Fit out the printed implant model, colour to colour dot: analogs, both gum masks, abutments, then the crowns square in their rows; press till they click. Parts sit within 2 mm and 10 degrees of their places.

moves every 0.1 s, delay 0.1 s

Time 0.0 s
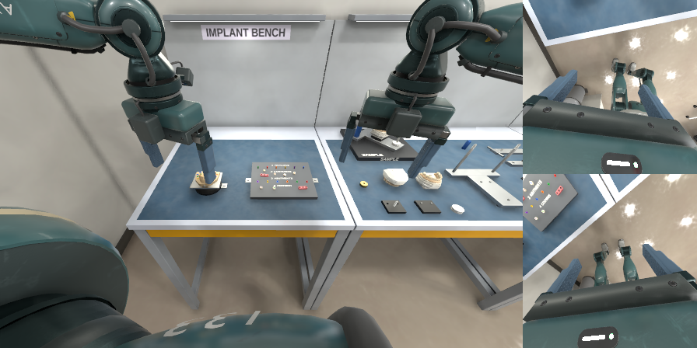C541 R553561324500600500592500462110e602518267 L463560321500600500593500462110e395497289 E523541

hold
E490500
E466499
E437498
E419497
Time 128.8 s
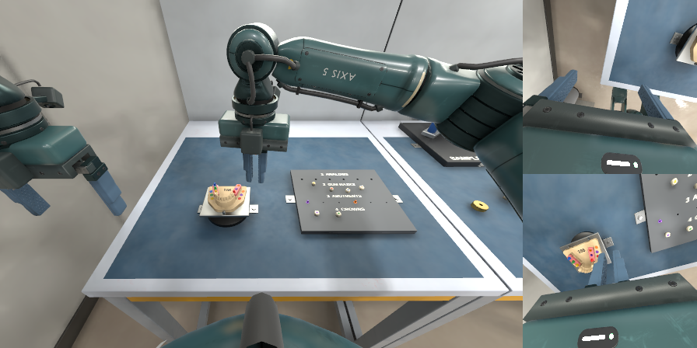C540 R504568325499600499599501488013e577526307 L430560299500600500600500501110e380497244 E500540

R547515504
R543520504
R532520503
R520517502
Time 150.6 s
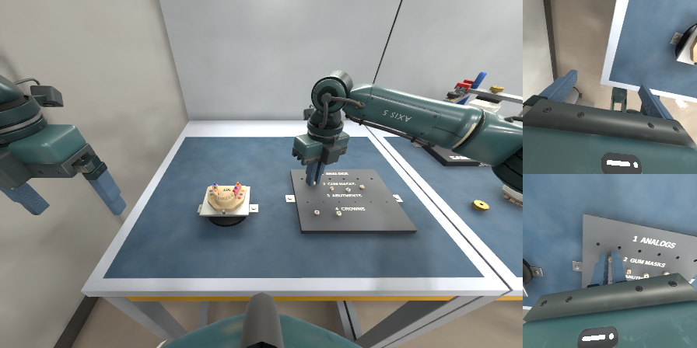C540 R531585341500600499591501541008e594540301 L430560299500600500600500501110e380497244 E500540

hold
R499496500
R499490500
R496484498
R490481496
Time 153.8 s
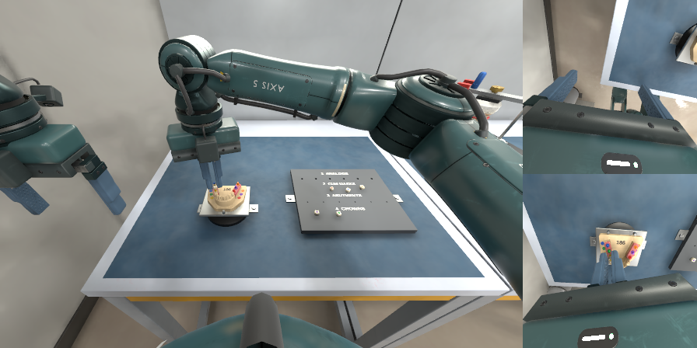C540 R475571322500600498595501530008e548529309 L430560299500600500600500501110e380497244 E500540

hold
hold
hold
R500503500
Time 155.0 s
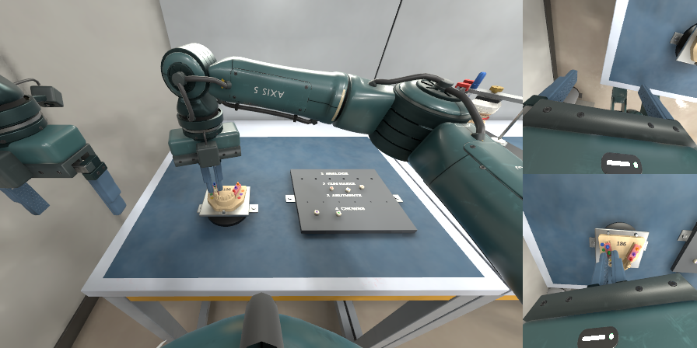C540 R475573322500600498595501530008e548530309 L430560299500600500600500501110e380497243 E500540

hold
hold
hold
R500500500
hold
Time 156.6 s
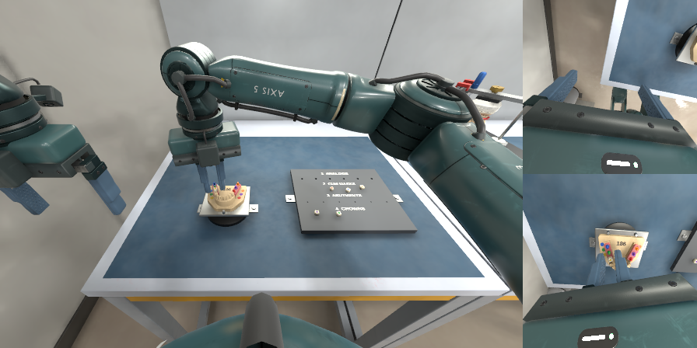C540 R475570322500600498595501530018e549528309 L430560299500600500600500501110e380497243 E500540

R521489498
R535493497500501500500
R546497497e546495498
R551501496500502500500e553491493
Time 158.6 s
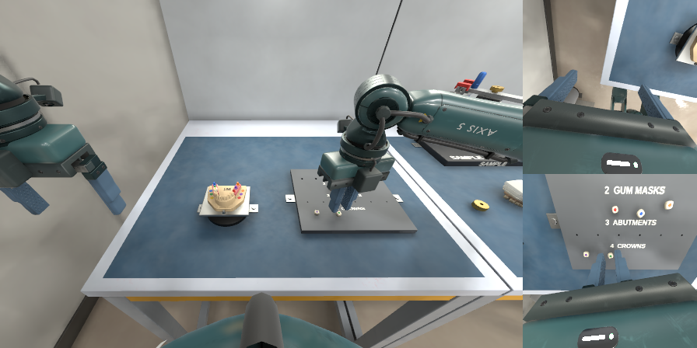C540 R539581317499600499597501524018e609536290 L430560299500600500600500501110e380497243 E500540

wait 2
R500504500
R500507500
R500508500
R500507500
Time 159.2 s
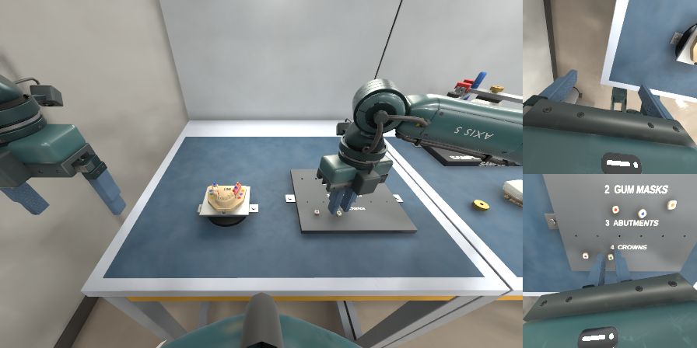C540 R539584317499600499597501524018e609537290 L430560299500600500600500501110e380497243 E500540

R500505500
R500503500
hold
hold
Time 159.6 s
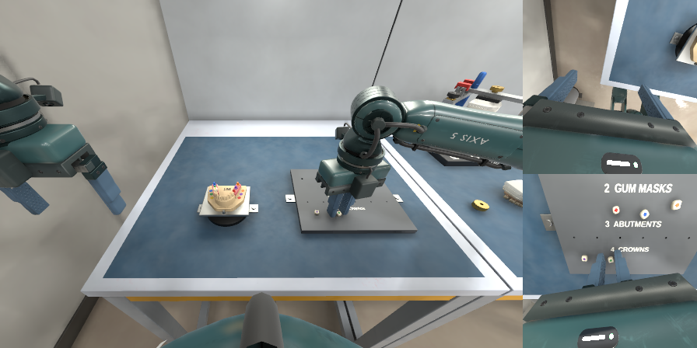C540 R539585317499600499597501524018e609538290 L430560299500600500600500501110e380497243 E500540

R500500500500500500482
hold
hold
hold
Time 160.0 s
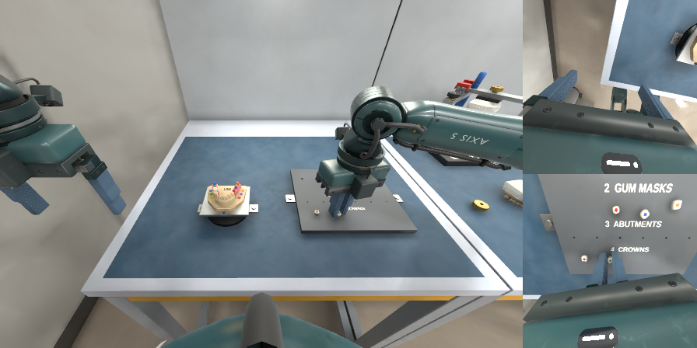C540 R539585317499600499597501524010e609538290 L430560299500600500600500501110e380497243 E500540

hold
hold
R500494500
R499488500
R494483501
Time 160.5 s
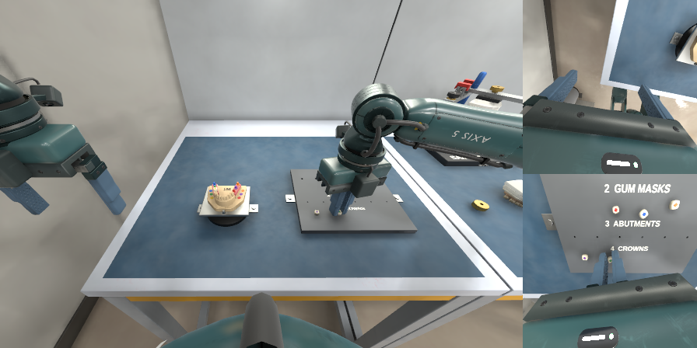C540 R539582317499600499597501524010e609536290 L430560299500600500600500501110e380497243 E500540

R486481502
R471482504499499500500
R458484506e465486524
R450486506500499500500
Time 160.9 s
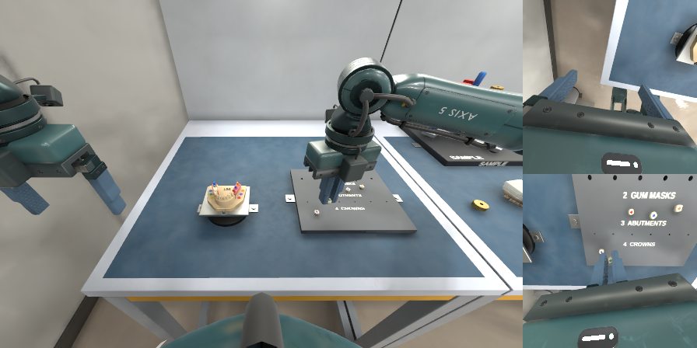C540 R527575319499600498597501525010e599532298 L430560299500600500600500501110e380497243 E500540

R449488506501498500500
R450489506
R450489507500498501500
R450491507
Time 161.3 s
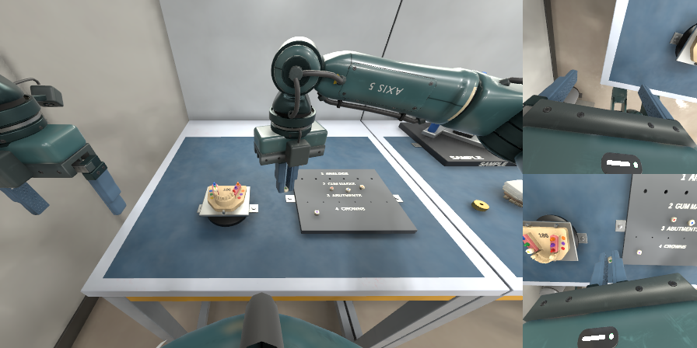C540 R505570321499600498596501527010e578527307 L430560299500600500600500501110e380497244 E500540

R449493506500499501500
R450495506500499500500
R452497506501498500500
R462499505
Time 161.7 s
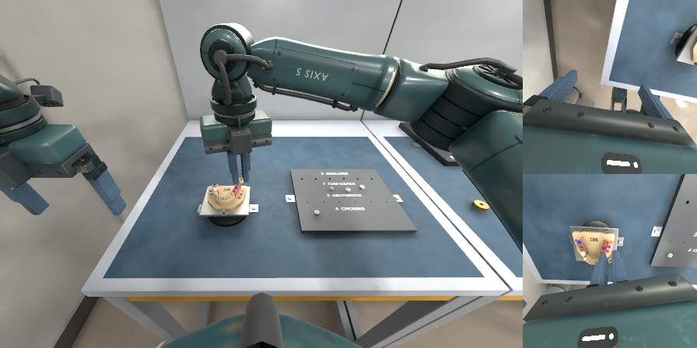C540 R481567324500600498596501530010e556525309 L430560299500600500600500501110e380497244 E500540

R474501504500499501500
R484503503
R489505502
R494506501
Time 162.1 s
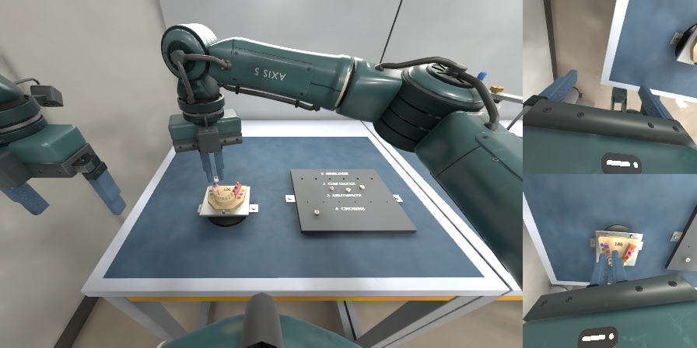C540 R475568325499600498595502530010e547526309 L430560299500600500600500501110e380497243 E500540

R499505501
R501503500
hold
hold
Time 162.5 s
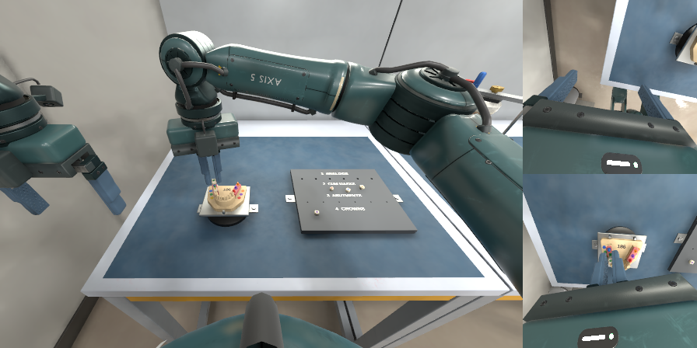C540 R474570325499600498595502530010e547526309 L430560299500600500600500501110e380497243 E500540

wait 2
R500501500
R500503500
R500504500
R500504500
R500504500
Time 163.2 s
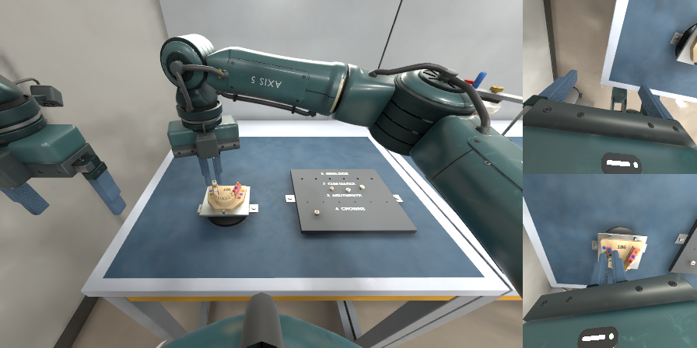C540 R474571325499600498595502530010e547527309 L430560299500600500600500501110e380497243 E500540

R500504500
hold
hold
hold
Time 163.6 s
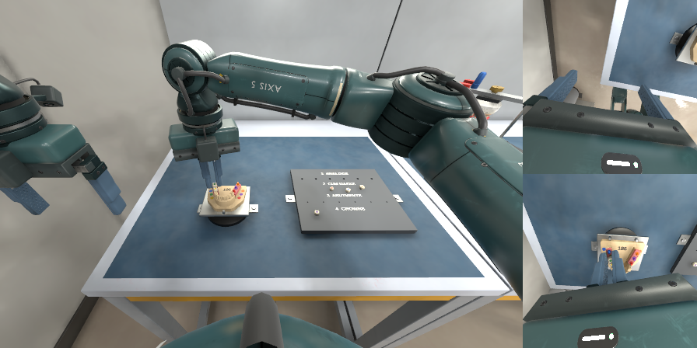C540 R474572325499600498595502530010e547528309 L430560299500600500600500501110e380497244 E500540

R500503500
R500505500
R500507500
R500508500
hold
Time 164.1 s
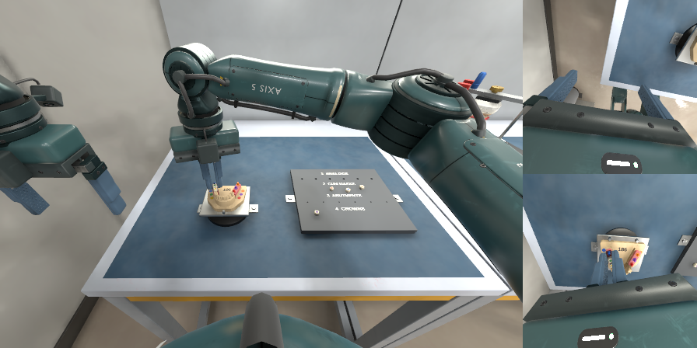C540 R474573325498600498595502530010e548528309 L430560299500600500600500501110e380497244 E500540

hold
R500503500
R500499500
R500498500
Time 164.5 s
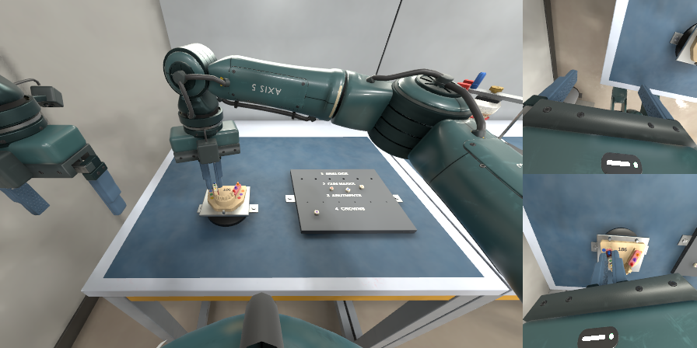C540 R474573325499600498595502530010e547528309 L430560299500600500600500501110e380497244 E500540

hold
hold
hold
R500500500
hold
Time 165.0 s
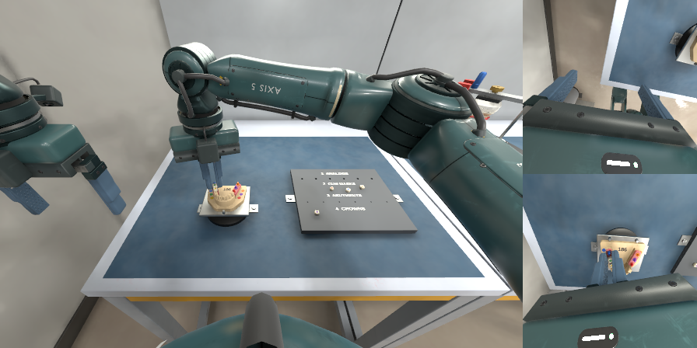C540 R474573325499600498595502530010e548528309 L430560299500600500600500501110e380497243 E500540

hold
hold
R500500500500500500510
R500500500500500500509
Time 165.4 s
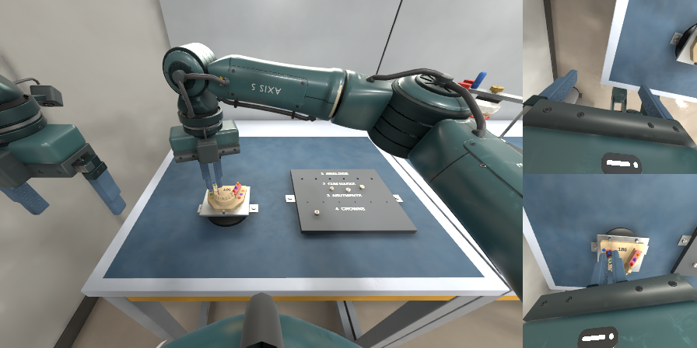C540 R474573325499600498595502530010e548528309 L430560299500600500600500501110e380497243 E500540

hold
hold
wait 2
R500494500
R502488500
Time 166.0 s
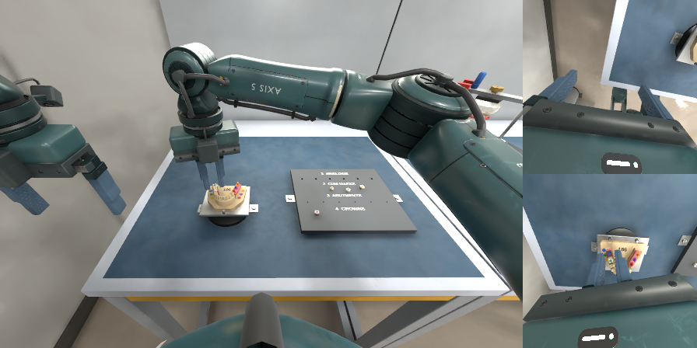C540 R474573325499600498595502530019e547528309 L430560299500600500600500501110e380497243 E500540

R510486501500499500500
R520488502500498500500
R534493504500496500500
R546497506500494500500
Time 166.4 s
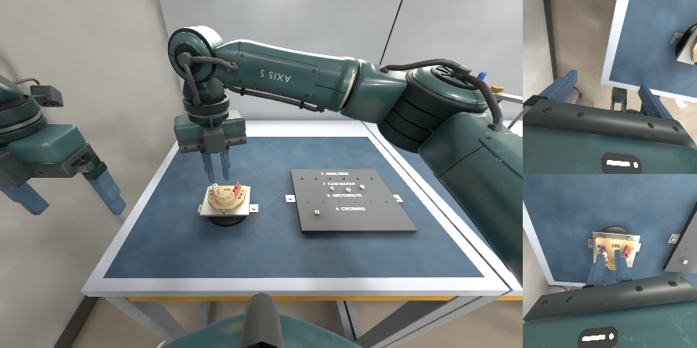C540 R480567326499600498595502532019e555526309 L430560299500600500600500501110e380497243 E500540

R551501506500493500500
R551503506500491500500
R551505506500490500500
R550507506500490500500
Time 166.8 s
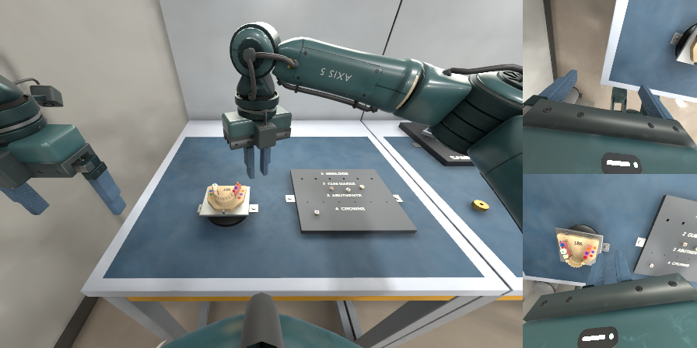C540 R502568329498600499590502543019e576529307 L430560299500600500600500501110e380497243 E500540

R550508506500490499500
R550509506500489499500
R550509506500489500500
R550509506500490500500
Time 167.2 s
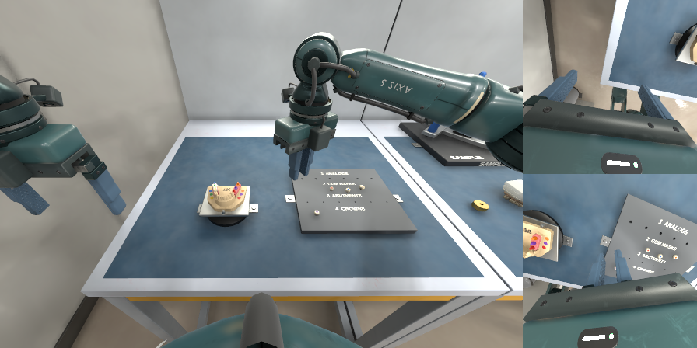C540 R524571331499600499582501557019e594533301 L430560299500600500600500501110e380497243 E500540

R549509506500491499500
R545510506500492499500
R535511504500494500500
R523511502501495500500e514502488
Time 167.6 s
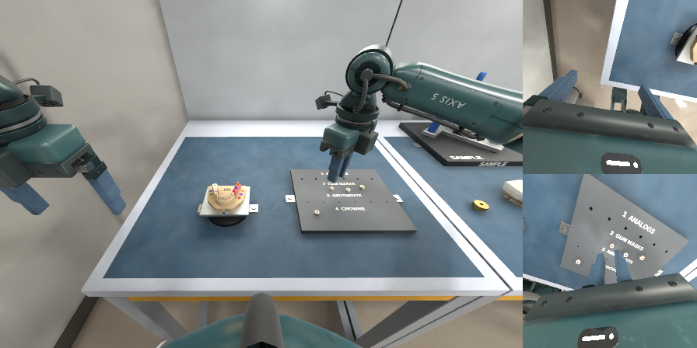C540 R545576334499600499574501567019e607537292 L430560299500600500600500501110e380497243 E500540

R512510502
R505510501
R501508500
R500506500
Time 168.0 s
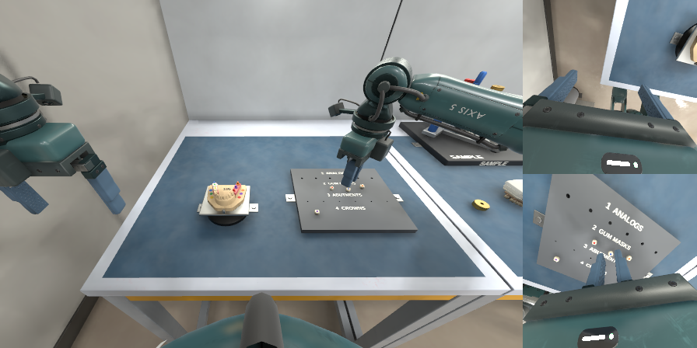C540 R549580335499600500571501570019e610538290 L430560299500600500600500501110e380497243 E500540

hold
hold
hold
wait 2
R500504500
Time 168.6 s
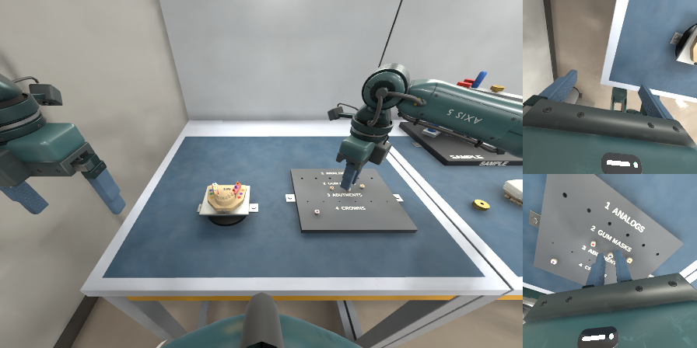C540 R549581335499600500572501570019e609538290 L430560299500600500600500501110e380497243 E500540

R500507500
R500508500
R500506500
R500505500
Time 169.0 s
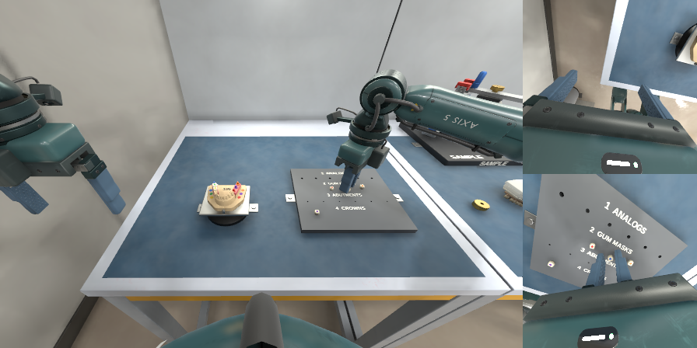C540 R549584335499600500572501570019e610539290 L430560299500600500600500501110e380497243 E500540

R500503500
hold
R500500500500500500482
hold
